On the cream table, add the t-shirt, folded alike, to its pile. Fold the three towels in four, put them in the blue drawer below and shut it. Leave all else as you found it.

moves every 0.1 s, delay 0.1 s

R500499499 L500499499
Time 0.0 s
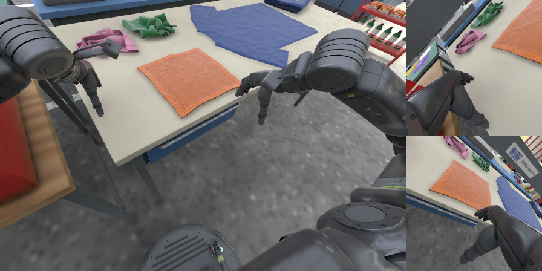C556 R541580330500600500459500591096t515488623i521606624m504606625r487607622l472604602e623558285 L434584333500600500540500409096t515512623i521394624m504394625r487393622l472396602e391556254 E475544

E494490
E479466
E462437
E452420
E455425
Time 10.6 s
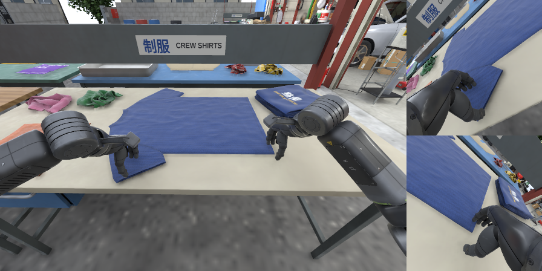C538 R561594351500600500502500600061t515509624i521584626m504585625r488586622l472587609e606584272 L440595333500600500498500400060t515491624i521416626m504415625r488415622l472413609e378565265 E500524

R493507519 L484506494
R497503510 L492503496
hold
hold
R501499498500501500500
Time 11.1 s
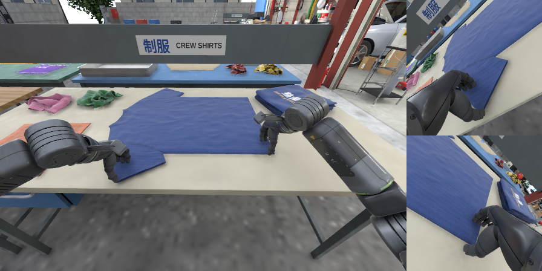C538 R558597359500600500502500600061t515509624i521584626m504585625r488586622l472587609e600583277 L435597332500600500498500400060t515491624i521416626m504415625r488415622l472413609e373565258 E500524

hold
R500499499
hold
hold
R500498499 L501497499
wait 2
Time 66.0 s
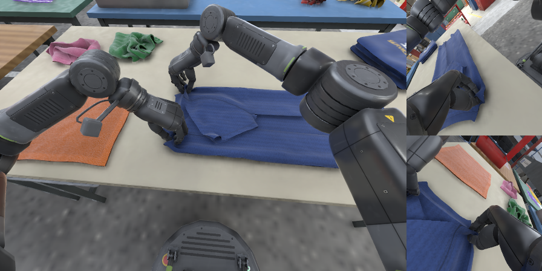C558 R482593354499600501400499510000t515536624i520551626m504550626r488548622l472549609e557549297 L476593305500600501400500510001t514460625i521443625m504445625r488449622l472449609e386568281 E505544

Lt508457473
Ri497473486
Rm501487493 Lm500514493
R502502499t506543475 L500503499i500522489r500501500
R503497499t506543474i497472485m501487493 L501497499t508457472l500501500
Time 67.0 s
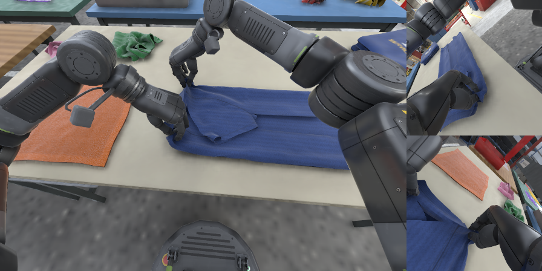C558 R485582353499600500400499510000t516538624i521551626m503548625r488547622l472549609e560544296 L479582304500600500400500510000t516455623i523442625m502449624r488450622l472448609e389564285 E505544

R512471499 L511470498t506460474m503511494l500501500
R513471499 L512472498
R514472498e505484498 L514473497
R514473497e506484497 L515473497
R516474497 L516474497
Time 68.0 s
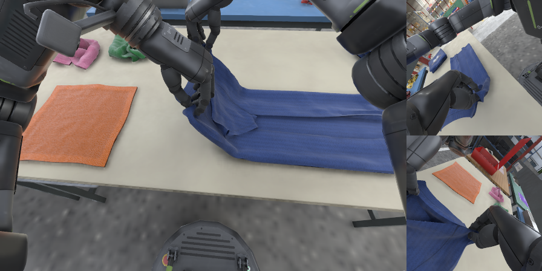C558 R501555352500600500400500510000t516538624i521551626m503548625r488547622l472549609e569531293 L495555302500600500400500510000t516455623i524442625m504448625r488451622l472449609e407548299 E505544

R525478496 L525478496
R527479496 L526478496
R528479496e512490495 L528480496
R527480496e512489494 L527481496e525481506
R523485496 L523485496
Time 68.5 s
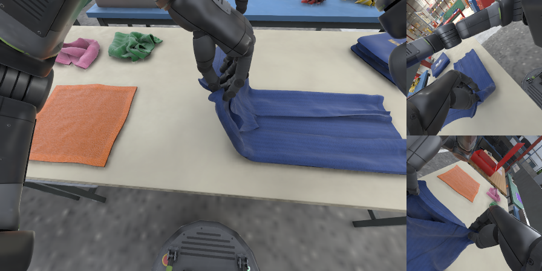C558 R514544350499600500400499510000t516538624i521551626m503548625r488547622l472549609e576525290 L508545301499600500401500510000t516455623i524442625m504448625r488451622l472449609e421538303 E505544

R517488497 L517488497
R509495497 L509494498
hold
R499499499
hold
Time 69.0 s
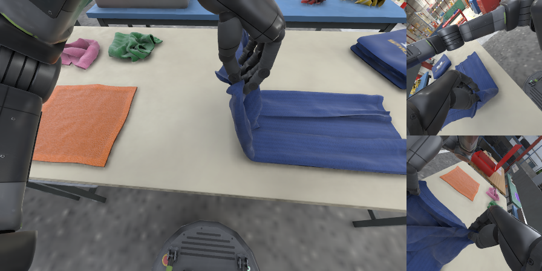C558 R519542349499600500400499510000t516538624i521551626m503548625r488547622l472549609e579525289 L513542300500600500400500510000t516455623i524442625m504448625r488451622l472449609e425535304 E505544

hold
hold
hold
R499500499
hold
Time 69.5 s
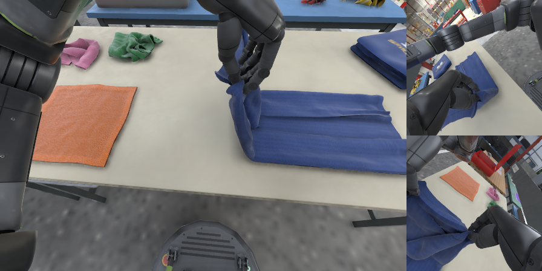C558 R519542349499600500400499510000t516538624i521551626m503548625r488547622l472549609e578524289 L513542300500600500400500510000t516455623i524442625m504448625r488451622l472449609e425536304 E505544

hold
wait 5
R501499499 L501500498
R505501498 L505502498
R511505498 L511505497
R518509497 L518509497
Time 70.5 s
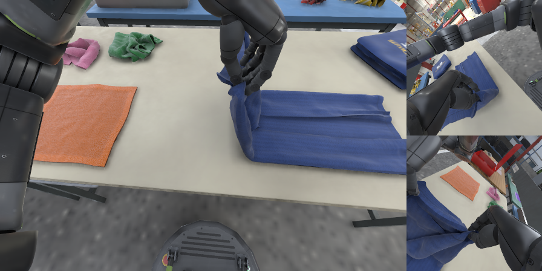C558 R521543349500600500400500510000t516538624i521551626m503548625r488547622l472549609e580525289 L515543300500600500400500510000t516455623i524442625m504448625r488451622l472449609e427536304 E505544

R524512497 L523512496
R526513496 L526513496
R525512496 L525512495
R520510497e515504494 L520510496
R514507497e510503496 L514507497
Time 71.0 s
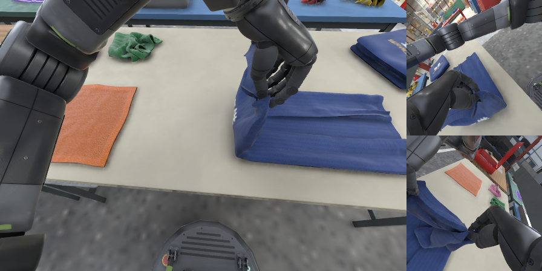C558 R532550348499600500400499510000t516538624i521551626m503548625r488547622l472549609e590530286 L527550298499600500401500510000t516455623i524442625m504448625r488451622l472449609e435538306 E505544

R507503498 L507503498
hold
hold
hold
hold
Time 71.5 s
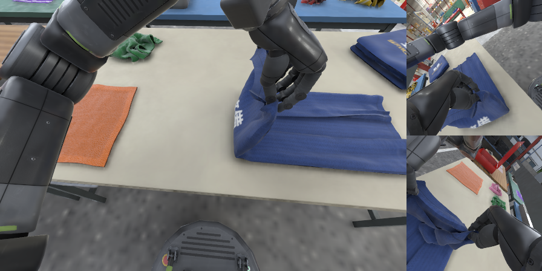C558 R535551348499600500400499510000t516538624i521551626m503548625r488547622l472549609e592531285 L529551298500600500400500510000t516455623i524442625m504448625r488451622l472449609e437538306 E505544

hold
R499498499 L498499499
hold
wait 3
B500499500
B500494500
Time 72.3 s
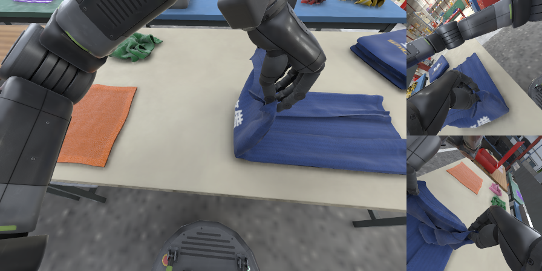C558 R534551348499600500400499510000t516538624i521551626m503548625r488547622l472549609e592531285 L529551298500600500400500510000t516455623i524442625m504448625r488451622l472449609e437538306 E505544

R499499499 B500484500
B499472500
Rt506543474 B499460500
B498451499
B498444499
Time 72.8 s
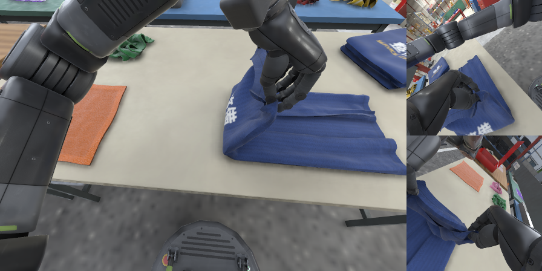C558 R535551348500600500400500510000t516538624i521552626m503548625r488547622l472549609e592531285 L529551298500600500401500510000t516455623i524442625m504448625r488451622l472449609e438538306 E505544

B498439499
B499438500
B498438500
B498439499
B498444499
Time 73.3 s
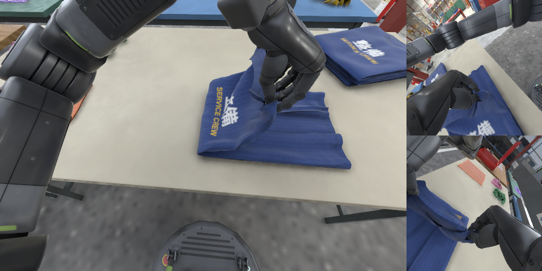C558 R534551348499600500400499510000t516538624i521552626m503548625r488547622l472549609e588531286 L529551298500600500400500510000t516455623i524442625m504448625r488451622l472449609e433538306 E505544

B499450499
B499460500
B499471500
B499482500
hold
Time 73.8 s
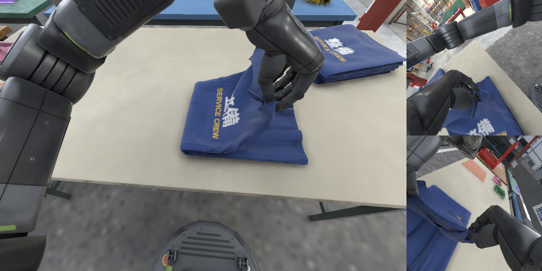C558 R533551348499600500400499510000t516538624i521552626m503548625r488547622l472549609e589531286 L528551298500600500400500510000t516455623i524442625m504448625r488451622l472449609e434538306 E505544

hold
hold
hold
hold
hold
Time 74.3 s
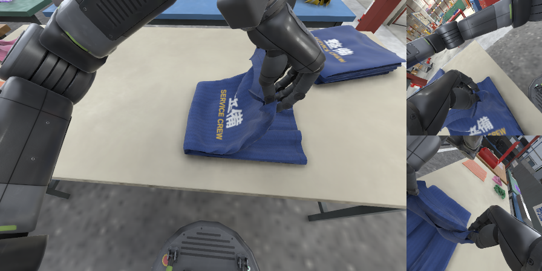C558 R534551348499600500400499510000t516538624i521552626m503548625r488547622l472549609e592531285 L529551298500600500401500510000t516455623i524442625m504448625r488451622l472449609e437538306 E505544

hold
hold
R499499499 L499499499
R503502498500500501500 L503503498500500501500
R508507497 L508507498500500502500
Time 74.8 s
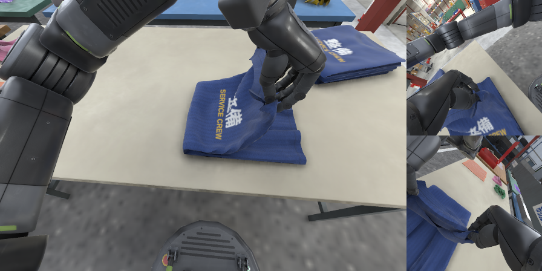C558 R535551348499600500400499510000t516538624i521552626m503548625r488547622l472549609e592531285 L529551298499600500401499510000t516455623i524442625m504448625r488451622l472449609e437538306 E505544

R514512497501500503500 L513512497501500504500
R516515497501500504500 L517515497501500505500
R518518496500500504500 L518518496501499505500
R517519496500500504500 L517519496500499505500
R516518496500500504500 L516519497500500505500
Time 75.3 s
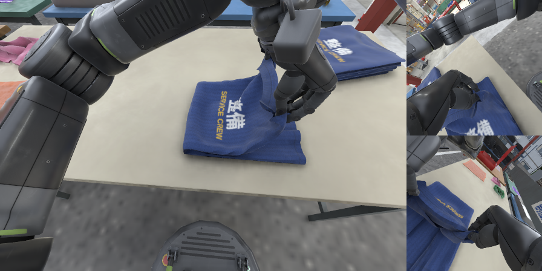C558 R543560346493600501401493510000t516538624i521552626m503548625r488547622l472549609e600539281 L537560297491600501401491509000t516455623i524442625m504448625r488451622l472449609e446539306 E505544

R515519496501500504500 L515519497501500505500
R515519497501500504500 L514519497501500505500
R515520497501500504500e512513491 L514520497501500505500
R514520497500499504500 L514520497501500506500e518495497
R513521497500500504500 L513521496501500506500e517488496
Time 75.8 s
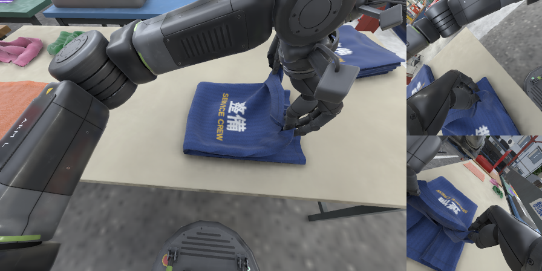C558 R551571345485599502402485509000t516538624i521552626m503548625r488547622l472549609e608547276 L545571296481598502402481509000t516455623i524442625m504448625r488451622l472449609e456539305 E505544

R512521497500500505500 L512521497501500506500e517487495
R512520497501500505500 L511521497501500506500e518488494
R511522497501500504500 L511522497501500507500e520489493
R511522498500500504500 L510521498501499506500e520493494
R508518498500500504500 L508518498500499505500e516498495
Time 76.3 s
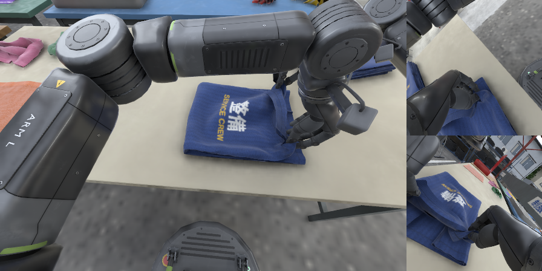C558 R557582344477597502403477509000t516538624i521552626m503548625r488547622l472549609e612555272 L551583295469595503405469509000t516455623i524442625m504448625r488451622l472449609e465533302 E505544

R506513499 L505513499500500503500e513503497
R502505499 L502505499e508502498
hold
L499499499500500500500
R499500499500500500500 L499500499
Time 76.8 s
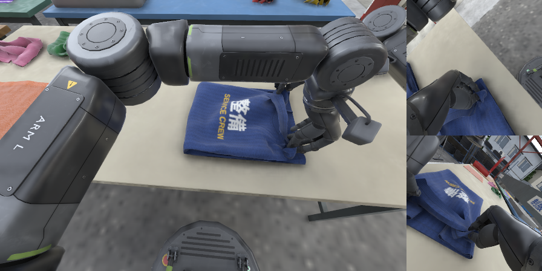C558 R558586344475597502404475509000t516538624i521552626m503548625r488547622l472549609e613557271 L552586295466594503406466509000t516455623i524442625m504448625r488451622l472449609e468534301 E505544

hold
hold
hold
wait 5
R500498499500500499500t505542476m502488493 L500499499500500498500t505461475r500499500l500499500
R501499499500500497500t503528487i498485493m501499497r499509501l497508502 L502499499500500496500t503476486i497513494m500501497r499491501l498492502
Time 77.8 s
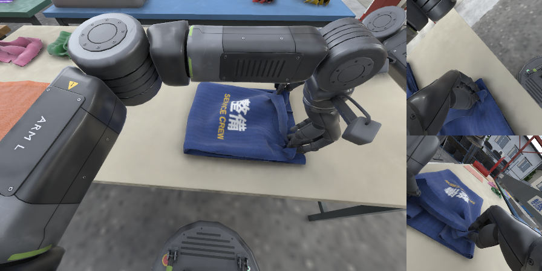C558 R558586344475597502404474509000t516538624i521552626m503548625r488547622l472549609e613557271 L552586295466594503406466509000t516455623i524442625m504448625r488451622l472449609e468534301 E505544

R503499499500500495500t500496499i500510500m500519501r499521502l496520503 L503499498500500494500t500509500i498492500m500483501r499478502l498478502
R505499499500500494500t500474500i501526500m500531501r499530500l499531501 L504499498499500492500t499534502i498477500m500470501r499469500l500470500
R507499499500500493500t500467501i503527499m501532500r500528499l502526499 L506499498499500491500t499540502i498475500m501472501r501477499l502475498
R507499498499500493500t500472501i502525499m501520499r501517498 L507499499499500490500m500481499l502486498
R507499498499500493500t500489500i500511499r501508499l502508498 L507499499499500490500t500512499i499494499m500494499r501493499l502493499
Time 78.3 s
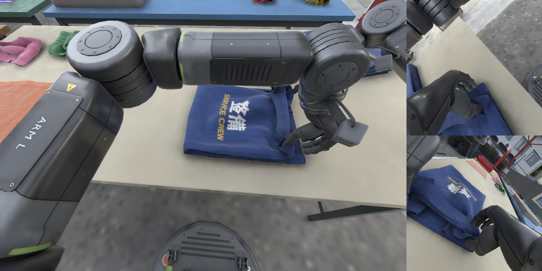C558 R562587344485599501402485509056t515511624i521581626m504583626r487582622l471582611e613554271 L556586294480598502402480509057t515489625i521416626m504417626r487420622l472417610e465537303 E505544

R507499498499500494500t500498500 L507500499500500491500t500502500
R508499498500500495500t500501500l501503499 L508500498500500493500t500499500i500501500r500497500
R509499498500500496500t500501500i500499500 L509500498500500495500
R511499498500500497500 L511499498499500496500
R512500498500500497500 L513500497500500497500
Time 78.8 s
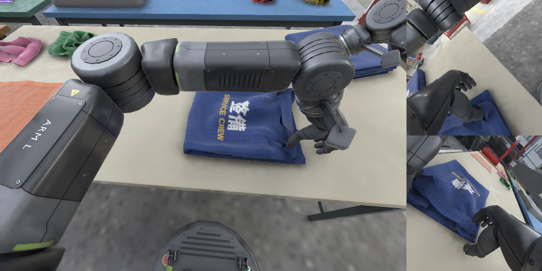C558 R567587343493600501401493509060t515509624i521584625m504584625r487584622l472586609e613553271 L562587294492600501401492509060t515491624i521416625m504416625r488415622l473413609e464541304 E505544

R513500497 L514500497500500497500
R514499497500500498500 L513500497500500497500e511501497
R514499498500500498500 L512499497500500497500
R512499498500500497500 L512499498500500497500
R510499498500500497500e501495499 L511500498500500497500
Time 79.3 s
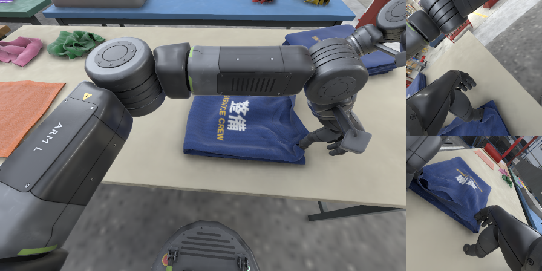C558 R575587342497600501400497509060t515509624i521584625m504584625r487584622l472586609e614552269 L569587293497600500401496509060t515491624i521416625m504416625r488415622l473413609e469542302 E505544

R509499498500500497500 L509500498500500497500
R506498498 L507498498
R505498498 L505497498500499498500
R504495499 L504495498
R503492499 L503493499
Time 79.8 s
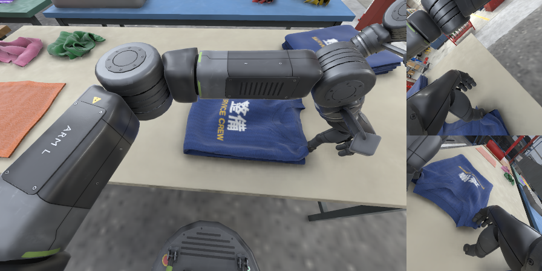C558 R579587342500600500400499509060t515509624i521584625m504584625r487584622l472586609e615551268 L573587292500600500400500509060t515491624i521416625m504416625r488415622l473413609e471543301 E505544

R502489499 L503490499e506493497
R502487498 L502488499e505488497
R502485498500500499500 L502485499e505485497
R502484498 L502484499e504487497
R501483500 L501482499e504489497
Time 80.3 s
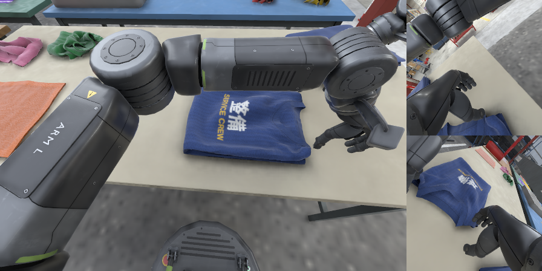C558 R581581341500600500400500509060t515509624i521584625m504584625r487584622l472586609e615548268 L575581292500600500400500509060t515491624i521416625m504416625r488415622l473413609e473536300 E505544

R500482499 L500482499e504491497
R499484499 L500484498e503491497
R499487499 L500488499e503491497
L499493499e502494498
R499497499
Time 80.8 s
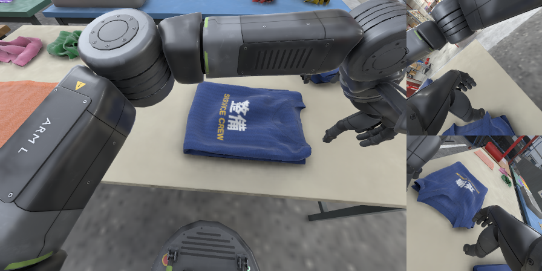C558 R581574342500600500400500509060t515509624i521584625m504584625r487584622l472586609e614545269 L576574292500600500400500509060t515491624i521416625m504416625r488415622l473413609e474531299 E505544

hold
hold
R499496499 L499496499
R499489498e494502503 L499490498e504509498
R499480498501500500500e490499503 L499482497501501500500e506510495
R499474497e486492503 L499475497e506504491
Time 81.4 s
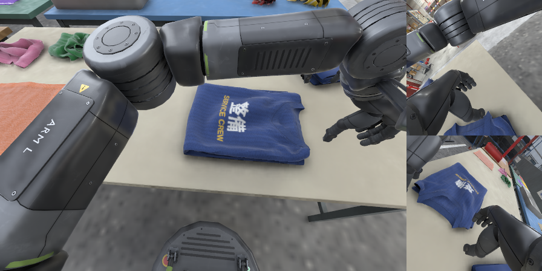C557 R581574344500600501400500509060t515509624i521584625m504584625r487584622l472586609e613549272 L576574294500600501400500509060t515491624i521416625m504416625r488415622l473413609e474537300 E505544

R498471497e484485504 L499472498e507496489
R499471498e484482504 L499471499e506492488
R499475500e485481503 L499476500e506491489
R499479500e487481502 L499478500e505490490
R499481500e488481501 L499480500e504489490
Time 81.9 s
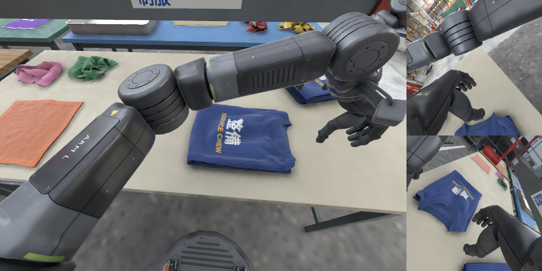C553 R582575352500600501400500509060t515509624i521584625m504584625r487584622l472586609e606554282 L577576302500600501400500510060t515491624i521416625m504416625r488415622l473413609e478548304 E505544

R499480499e488480501 L499480499e504488490
R499478499e487479501 L499479499e505488490
R498479499e487479502 L499479499e505488490
R499482499e488479501 L499481499e505489490
R499481500e487478502 L499480500e506489489
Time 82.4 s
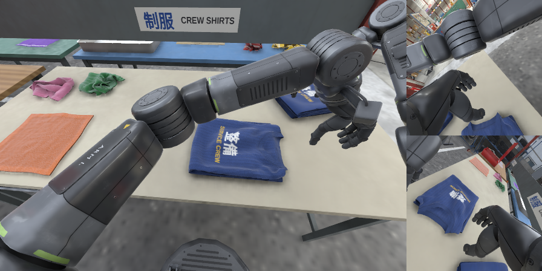C550 R583578359500600501400500509060t515509624i521584625m504584625r487584622l472586609e601557289 L577579309500600501400500510060t515491624i521416625m504416625r488415622l473413609e480554305 E505544

R499481500500500500500e486478502 L499481500e506490489
R498487499e486481502 L499486500499500500500e506493489
R498494499499500500500e490490502 Le506501492
R499499499e494498502
hold
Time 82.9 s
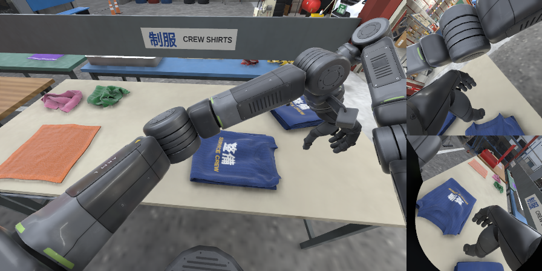C548 R583583363500600500400500510060t515509624i521584625m504584625r487584622l472586609e596560294 L578583314500600500400500510060t515491624i521416625m504416625r488415622l473413609e483562306 E505544

hold
hold
hold
R497499496501504500500 L489500500501496499500e489500507
R496502494501508500500 L479502502501492499500e474500513
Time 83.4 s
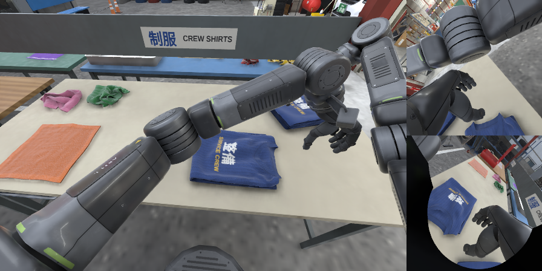C548 R583583363500600500401500511060t515509624i521584625m504584625r487584622l472586609e597561293 L577583314500600500400500508060t515491624i521416625m504416625r488415622l473413609e481562306 E505544

R494505490500512500500 L467504505500487499500e460497518
R492505486500516501500 L460506505500484499500e452492518
R491507483501518501500 L456508505500482499500e448488516
R491508483501518501500 L457509504500482499500e450484512
R491510483501518501500 L458510504500482499500e455490508
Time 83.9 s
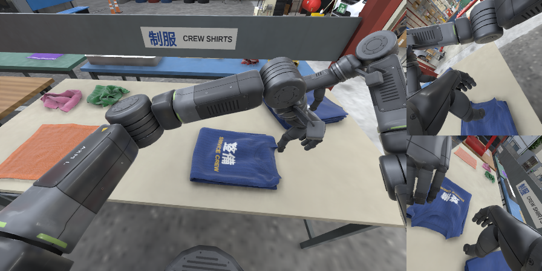C548 R580587356499600501408499538060t515509624i521584625m504584625r487584622l472586609e607575282 L558587317502600502402502480060t515491624i521416625m504416625r488415622l473413609e456557315 E505544

R490511483501518502500 L460511504500482499500e460499504
R490511482501518502500 L461511504500482499500
R489511482500518501500 L462512503500482499500
R489512481500518501500 L463513503500482499500
R489513481501518501500 L465513503500482499500
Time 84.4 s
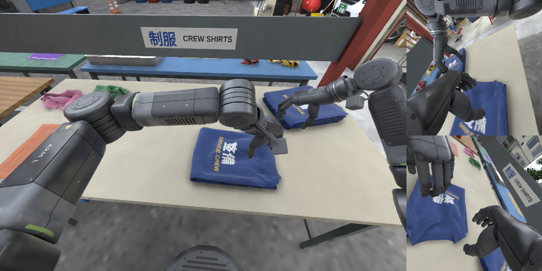C548 R575594348498600503425496566060t515509624i521584625m504584625r487584622l472586609e614586269 L538594320504600503414505450060t515491624i521416625m504416625r488415622l473413609e437560316 E505544

R489514481501518501500 L466513503501482499500
R488514480501518501500 L468514502501482499500
R487514480501517501500 L469515501501482500500
R487515479501517501500 L470516501501482500500e483507496
R487517478501518501500 L470517500501482500500
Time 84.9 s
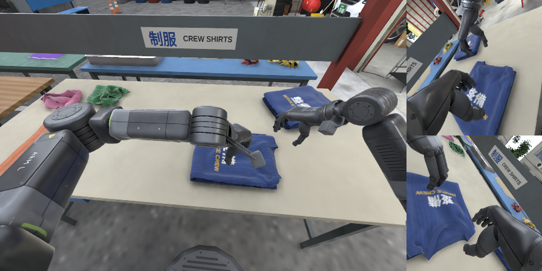C548 R569602338498600506450493586060t515509624i521584625m504584625r487584622l472586609e618593257 L522602321504600505435507425060t515491624i521416625m504416625r488415622l473413609e425565314 E505544

R486518478501518501500 L471518501501482500500
R485519477501518500500 L472519500501482500500
R485521476500518500500 L473520500501482500500
R484521476501518500500 L474521499501482499500
R483522475501518500500 L474522499501482499500
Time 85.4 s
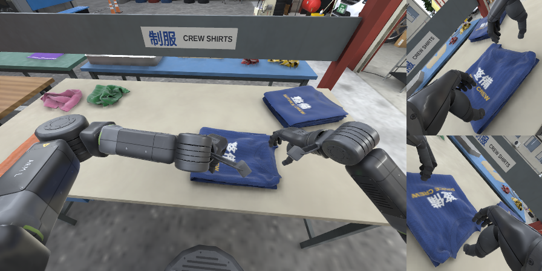C548 R562612327499600509480491598060t515509624i521584625m504584625r487584622l472586609e616600247 L508612322503600508463509408060t515491624i521416625m504416625r488415622l473413609e419572310 E505544

R483523475501518500500 L476523498501482500500
R484523475501518501500 L477522498501482500500e497514494
R486518479501515501500 L482519498501486500500
R490513485501511500500 L487513499501490500500
R495507492 L494507499501494500500
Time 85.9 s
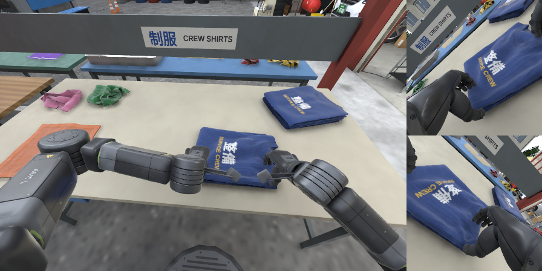C548 R555622316501599511506489599060t515509624i521584625m504584625r487584622l472586609e610609242 L498622322502599510487511401060t515491624i521416625m504416625r488415622l473413609e416579308 E505544

R498502497 L498502500
hold
hold
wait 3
R500500500
hold
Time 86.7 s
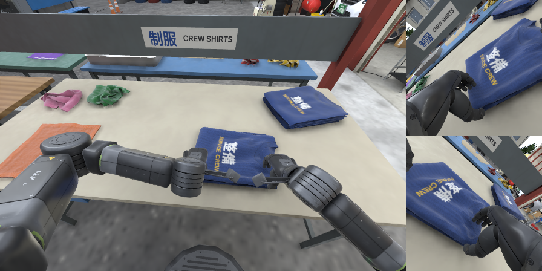C548 R555624315501599511509489599060t515509624i521584625m504584625r487584622l472586609e609611241 L497624322501599511491511401060t515491624i521416625m504416625r488415622l473413609e417580307 E505544

hold
R499499500
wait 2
R499502498 L499503498
R498506497 L498507497
R498511496 L497511497
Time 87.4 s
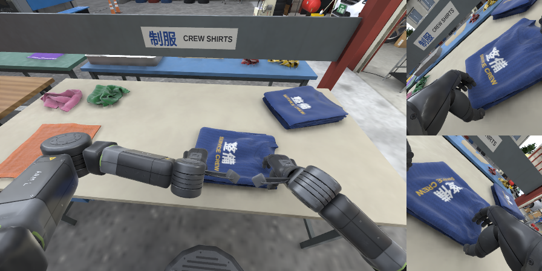C548 R555625315501599511509489599060t515509624i521584625m504584625r487584622l472586609e609612240 L497625321501599511491511401060t515491624i521416625m504416625r488415622l473413609e416581307 E505544

R498514496 L498514497
R499516497 L499516498
R499515499 L499516499
R500512500 L499512500
R499509500 L499509499
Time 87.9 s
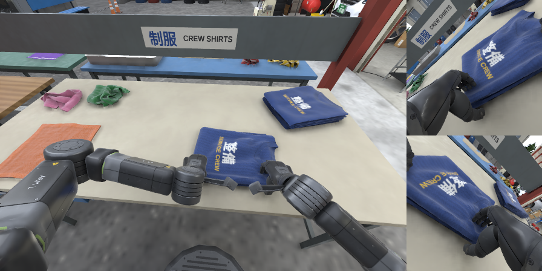C548 R554633314501599511509489599060t515509624i521584625m504584625r487584622l472586609e608613235 L497633321501599511491511401060t515491624i521416625m504416625r488415622l473413609e416585305 E505544

R499505499 L500504499
hold
Rm500499500
R500502500
Rm499499500 L499502500
Le500497501
hold
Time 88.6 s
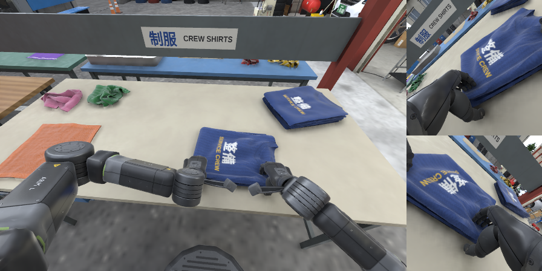C548 R554634314501599511509489599059t515510624i521584625m504584625r487584622l472586609e609613235 L497634321502599511491511401059t515490624i521416625m504416625r488415622l473413609e416585305 E505544

hold
R500502501t500505500i500495500m500495500r500495500l500495500 L500502501t500495500i500505500m500505500r500505500l500504500
R500502502 L500502502
R500502503i500495500m500495500r500495500l500495500 L500502503i500505500r500505500l500504500
R500502503t500505500i500495500m500495500r500495500l500495500 L499502504t500495500i500505500m500505500r500505500l500504500
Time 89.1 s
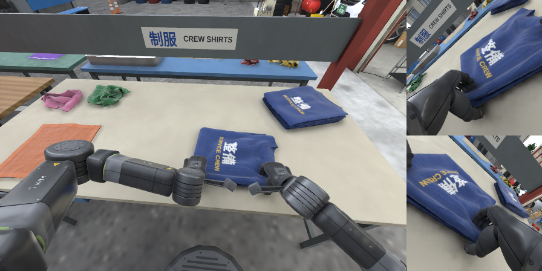C548 R554634315501599511509489599052t515513624i521580625m504580625r487579622l473581609e608613236 L497634321501599511491511401053t515488624i521420625m504420625r488420622l473418609e416585305 E505544

R500503503t500505500i500495500m500495500r500495500l500495500 L499502504i500505500r500505500l500504500
R500503503i500495500m500495500r500495500l500495500 L499502503t500496500i500505500m500504500r500505500l500504500
R500503503t500504500i500495500m500495500r500495500l500495500 L500502503t500496500i500505500m500504500r500505500l500504500
R500503503t500504500i500495500m500495500r500494500l500495500 L500502503t500496500i500505500m500504500r500505500l500504500
R500503503t500504500i500495500m500495500r500494500l500495500 L500502503t500496500i500505500m500504501r500505500l500504500
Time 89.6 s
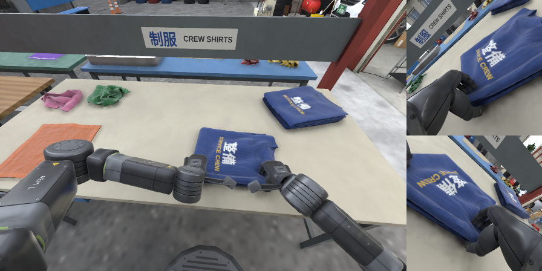C548 R555634316501599512509488599042t515517624i521574626m504574625r487571622l472573609e608613237 L497634323501599512491512401041t515483624i521426625m504426625r488427622l473424609e416585305 E505544

R500503503t500505500i500495500m500495500r500494500l500495500 L499502502t500496500i500505500m500504501r500506500l500504500
R500503502t500505500i500494500m500495500r500494500l500495500 L499502502t500496500i500505500m500504501r500506500l500504500
R500503502t500505500i500494500m500496500r500494500l500495500 L499503502t500495500i500505500m500505500r500506500l500504500
R500503502t500505500i500494500m500496500r500494500l500495500 L500503502t500495500i500505500m500505500r500506500l500504500
R500504502t500505500i500494500m500496500r500494500l500495500 L499503502t500495500i500506500m500505500r500506500l500505500
